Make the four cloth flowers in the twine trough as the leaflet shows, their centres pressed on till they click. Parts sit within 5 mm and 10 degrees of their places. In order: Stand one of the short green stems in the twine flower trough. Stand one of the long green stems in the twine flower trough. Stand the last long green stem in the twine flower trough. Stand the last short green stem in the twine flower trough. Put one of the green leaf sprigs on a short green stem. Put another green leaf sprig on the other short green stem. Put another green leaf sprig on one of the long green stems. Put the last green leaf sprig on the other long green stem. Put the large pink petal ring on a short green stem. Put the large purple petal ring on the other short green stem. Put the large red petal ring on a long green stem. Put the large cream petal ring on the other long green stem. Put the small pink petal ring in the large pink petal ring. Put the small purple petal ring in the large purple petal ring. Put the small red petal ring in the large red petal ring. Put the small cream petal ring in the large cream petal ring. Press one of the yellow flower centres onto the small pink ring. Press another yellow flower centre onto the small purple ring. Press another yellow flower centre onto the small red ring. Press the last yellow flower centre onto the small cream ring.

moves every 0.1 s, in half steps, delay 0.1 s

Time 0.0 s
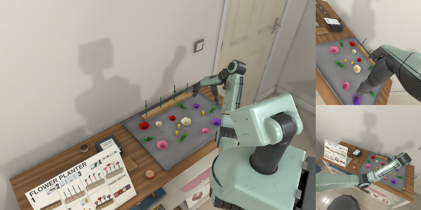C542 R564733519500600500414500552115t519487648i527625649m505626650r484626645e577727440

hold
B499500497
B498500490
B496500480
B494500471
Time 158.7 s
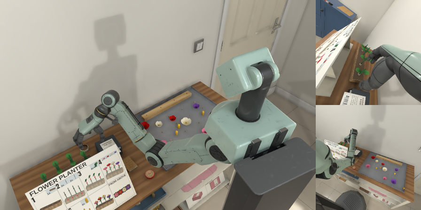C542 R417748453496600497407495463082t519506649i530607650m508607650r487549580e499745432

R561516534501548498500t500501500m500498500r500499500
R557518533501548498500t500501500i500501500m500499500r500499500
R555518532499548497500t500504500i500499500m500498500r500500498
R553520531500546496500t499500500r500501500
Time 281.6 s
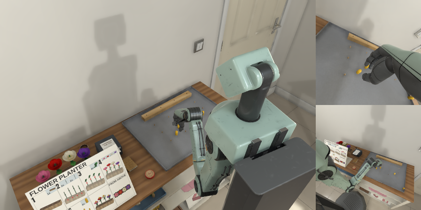C542 R529780509498600505474495596027t519533649i531579650m508579650r487548580e554773408

hold
R495508504
R491518509
R486532513
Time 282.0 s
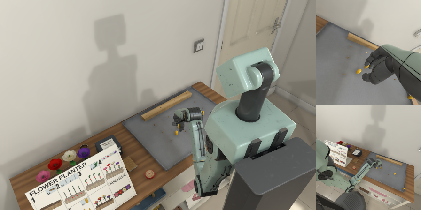C542 R529781509498600505474494596027t519533649i531579650m508579650r487548580e554773408

R484544516
R489548512
R497544505501502498500
R500534500
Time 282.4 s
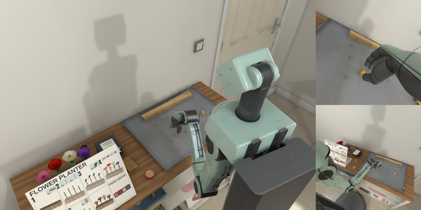C542 R526790512498600505474495596027t519533649i531579650m508579650r487548580e554773407

R500524500500500500500
R500512500
hold
hold
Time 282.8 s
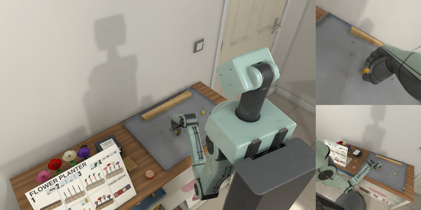C542 R526795513499600505474495597027t519533649i531579650m508579650r487548580e554774405

Rt500503500i500498500m500497500
Rt500506500i500495500m500494500
Rt500506500i500494500m500494500
Rt500506500i500494500m500494500
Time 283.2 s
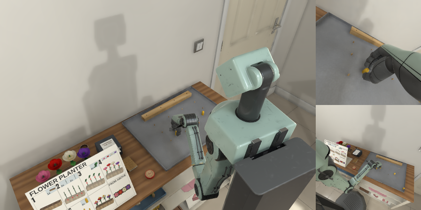C542 R526795513499600505474495597017t520538649i531575650m508574650r487548580e555774404

Rt500505500i500494500m500494500
Rt500505500i500494500m500494500
Rt500505500i500494500m500494500
Rt500501499i500499499m500493499
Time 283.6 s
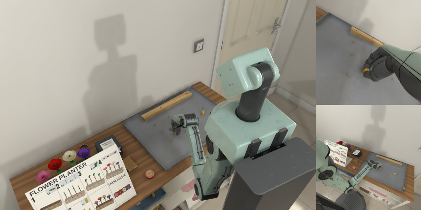C542 R526795513499600505474495597008t520542650i531569651m508568651r487548580e555774404

Rt500506498i499497499m500498498r500500499
Rr500500497
Rr500500496
Rr500500496
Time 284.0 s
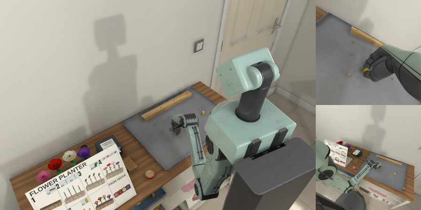C542 R526795513499600505474495597007t519542649i531569651m508567650r487548577e555774404

Rr500501497
hold
R500498500
R500492500
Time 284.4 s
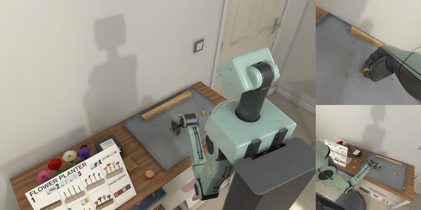C542 R526795513499600505474495597007t519542649i531569651m508568650r487549574e555774404

R500482500
R500466500
R500456500
R500464500
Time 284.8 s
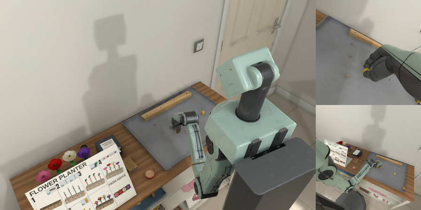C542 R526790513499600505474495597007t519542649i531569651m508568650r487549574e554773406

R500476500
R500488500
hold
hold
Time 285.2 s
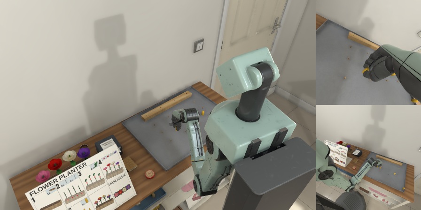C542 R526785513499600505474495597007t519542649i531569651m508568650r487549574e554773409

hold
R489494494
R476488489500498500500
R458480481500496500500
R441470470500494500500
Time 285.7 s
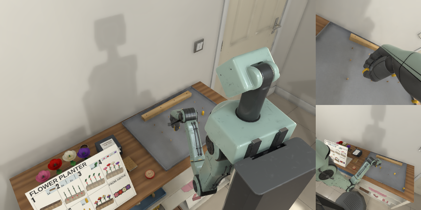C542 R522784511499600505474495596007t519542649i531569651m508568650r487549574e553773409

R420458459500492500500
R406452451499490502500
R399450447499488502500
R400450445499484502500
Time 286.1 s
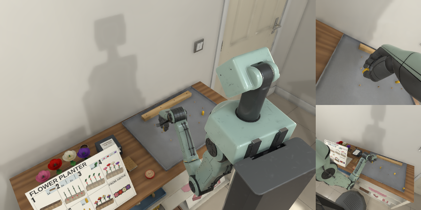C542 R501773500498600505466494594007t519542649i531569651m508568650r487549574e547772411

R398452444497482501500t502505499m500498500r500500499
R398452444497482501500
R397454442499480502500
R396458441499480502500
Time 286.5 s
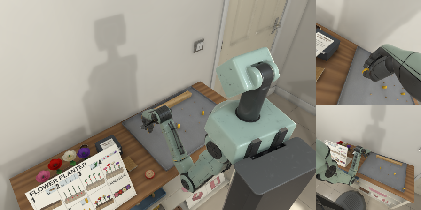C542 R482764489498600505456495589007t520542649i531569651m508567651r487549573e539770414

R396462441497478501500
R396464441497478501500
R394468440498478504500
R395472438498476504500
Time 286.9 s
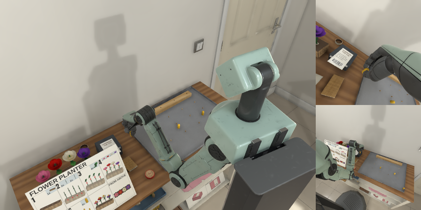C542 R459756476497600504442495581007t520542649i531569651m508567651r487549573e526766417

R395476438499476502500
R393478437499476502500
R394482435499476502500
R394484435498476504500
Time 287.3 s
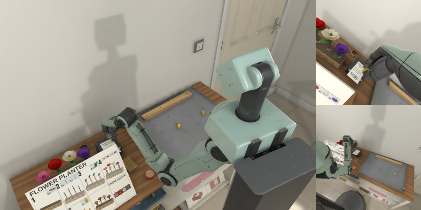C542 R432750460496600503427495568007t520542649i531569651m508567651r487549573e510759415

R395486434498478504500
R396484432501478503500
R398482428501478503500t500505498
R401480428498480504500
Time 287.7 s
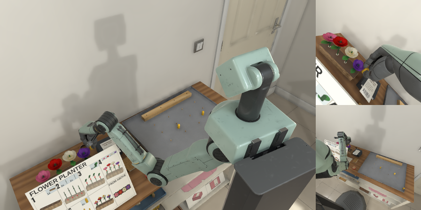C542 R412747447495600502418495557007t520542649i531569651m508567651r487549573e500754412

R403476427498480504500
R404472425499482502500
R402474426501484503500
R401482430500484504500
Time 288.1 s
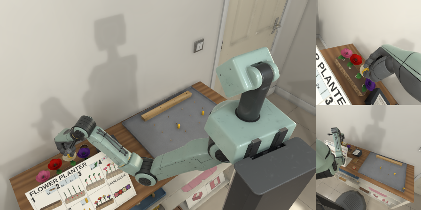C542 R388741428495600501410495543007t520542649i531569651m508567651r487549573e484742405

R399504443498486504500
R400526457498488504500
R414542474500490504500
R433548489500494504500
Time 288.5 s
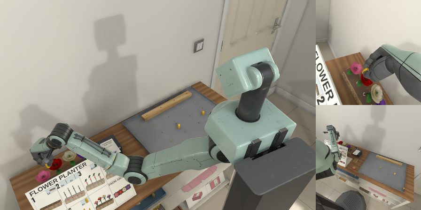C542 R367745417495600500406495534007t520542649i531569651m508567651r487549573e475731402

R457542499
R475528504500498504500
R488514505
hold
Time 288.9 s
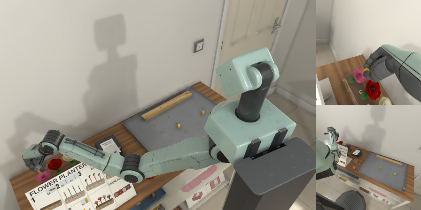C542 R360752417494600499406494533007t520542649i531569651m508567651r487549573e473729401

hold
hold
hold
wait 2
R501500503
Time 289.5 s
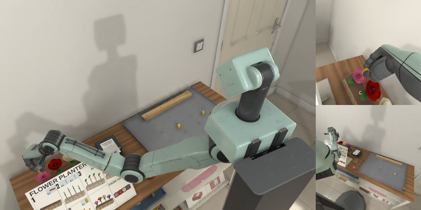C542 R360752417493600499406493533007t520542649i531569651m508567651r487549573e473729402

hold
hold
hold
R504510497502500501500
R505520496503500504500
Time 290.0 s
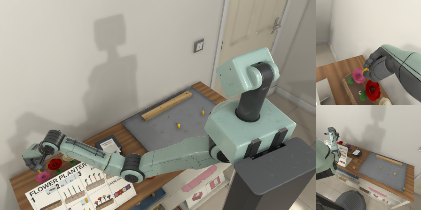C542 R360752417493600499406493533007t520542649i531569651m508567651r487549573e473729402

R505526496503500504500
R504524497503500504500
R501520498
R499514502
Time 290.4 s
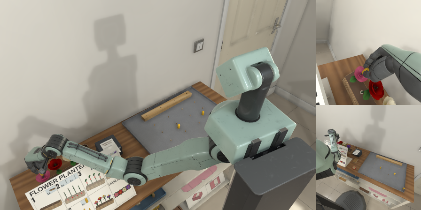C542 R361758417490600501406490532007t520542649i531569651m508567651r487549573e477734400

R497510505
R497510505
R496508503
R497508501
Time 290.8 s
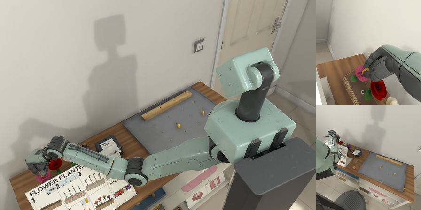C542 R360760417490600501406490532007t520542649i531569651m508567651r487549573e477734401

hold
R502502501
hold
hold
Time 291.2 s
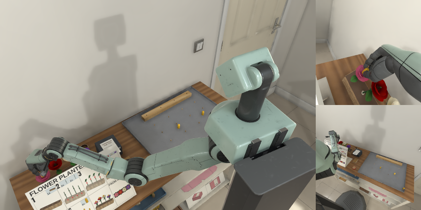C542 R360761417490600501406490532007t520542649i531569651m508567651r487549573e477734401

hold
R501504498t500507498i499495498m500497498
R501510498t501514496i499492497m499494497
R501516498t502523492i498488495m499490495r500501498
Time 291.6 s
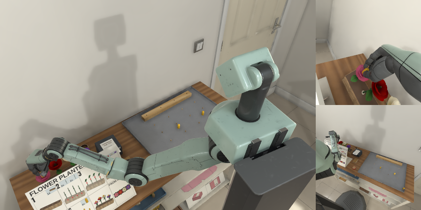C542 R360762417490600501406490532006t520542649i531568650m508567650r487549573e477734401

R500520500t503526491i497487495m499489495r500501497
R500522500r500501497
R503526499r500501497
R502528501t503523491i497486494
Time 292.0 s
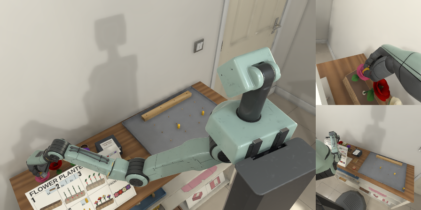C542 R360763417489599502406489532003t519545648i531569650m508566650r487551570e477735401

R500524500r500501498
R502518501499502497500t503524490i498487495m500489494
R502512501
R500504500
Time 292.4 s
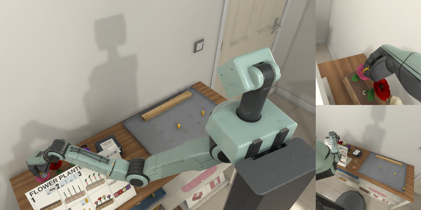C542 R360763417489599501406489533003t520545648i531569650m508566650r487552568e477735401

R500494500
R500488500
R500482500t502521493i497488496m498489495
R502482501t501516495i497490497m499492496r500500499
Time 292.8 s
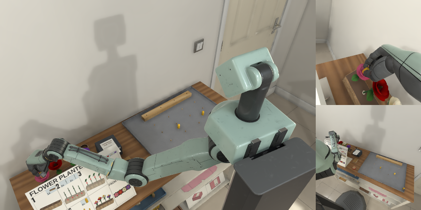C542 R360762417490599501406490533004t520545648i532569650m509567650r487552568e477735401

R502486501
R500492500t502517494
hold
hold
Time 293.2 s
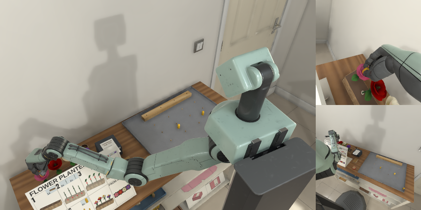C542 R360759417490599501406490533004t520545648i531569651m508566649r487552567e476734401

hold
hold
hold
hold
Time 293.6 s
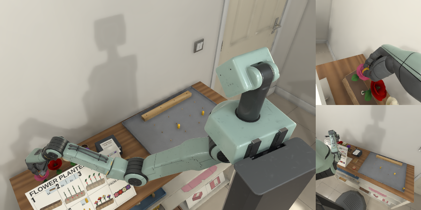C542 R360759417490599501406490533004t520545648i531569651m508566649r487552567e476734401

hold
R502502501500494496500
R504506502499488493500t501513496i498491497m499495498
R504510502498488492500t500509497i498493497m500497498
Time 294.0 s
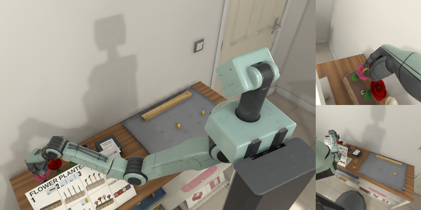C542 R360760417492600501405492530004t520545648i531569651m508566649r487552567e476733401

R504514500499490493500t500507498i498494498m500498499
R504512500500494496500t500506498i499495498r500500501
R503510499t500505499i499496499m500499500r500499502
Rt500504499r500499503
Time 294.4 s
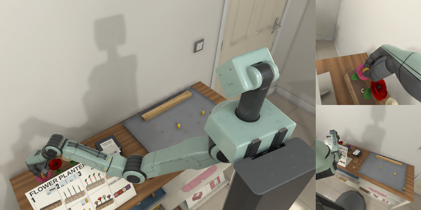C542 R361762417496600500403496525005t520543649i531569650m508566650r487552567e475732402

Rr500499503
Rr500499503
hold
Ri499497499m500499500r500500502
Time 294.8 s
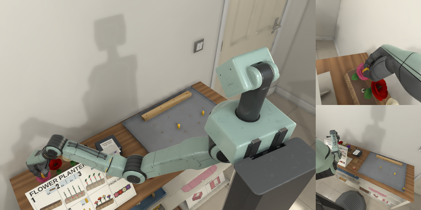C542 R361763417496600500403496525006t520543649i531569650m508566650r487550571e475732402

Rt500504499r500500502
hold
Rm500500499
Rt500503499i499498499
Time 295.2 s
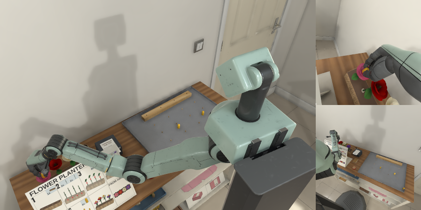C542 R361763417496600500403496525006t520543649i531570650m508566650r487550573e475732402

Rt500501500i500499500m500500501
Rt500499500i500501500m500500501
Rm500501500
Rt500499500i500501500
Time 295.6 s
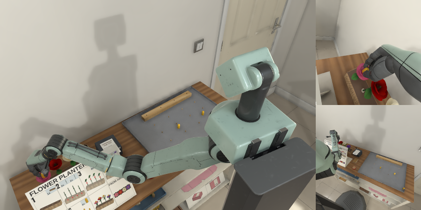C542 R361763417496600500403496525008t519542649i531571651m508567650r487550573e475732402

Rt500499500i500501500m500502500
Rt500496500i500504500m500505500
Rt500495500i500505500m500508500r500499502
Rt500497500i500503500m500506500r500499504
Rr500499505
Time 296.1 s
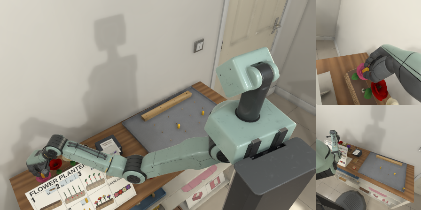C542 R361763417496600500403496525018t519537649i531575651m508574650r487549575e475732402

hold
Ri499499500r500500502
Rr500500501
R500496500i500499499
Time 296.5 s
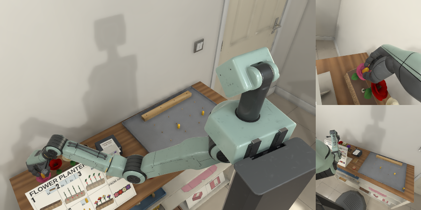C542 R361763417496600500403496525019t519537649i531575651m508575650r487549579e475732402

R500492500
R500490500
R502492501
R502494501
